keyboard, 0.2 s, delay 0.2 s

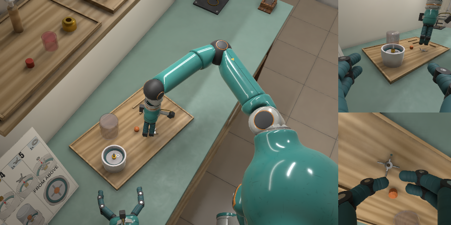R 39 1265 806, 0 100 -2, -17 -2 -99, 20, tips 0 -18 135, 12 15 133, -12 24 133. L -55 1204 507, -18 17 97, 98 -1 18, 108, tips 0 63 145, 12 -62 147, -12 -62 147. Base. Camera 1321, 7 82 57, 100 -9 0

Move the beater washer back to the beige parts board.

R> x7 thumb 0 4 -1 index 0 -1 0 middle 0 1 1
